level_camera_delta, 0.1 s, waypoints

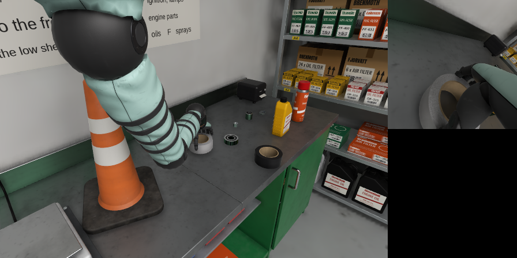R 5 598 957, 0 100 0, 22 0 97, 96, tips 16 -10 123, 27 110 120, 5 111 124, -16 108 121, -39 101 104. Base. Camera 645, -2 48 88, 100 3 0

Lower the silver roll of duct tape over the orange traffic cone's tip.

R501461501500502500495t497522502i500486504m500482502r500492502l500500500
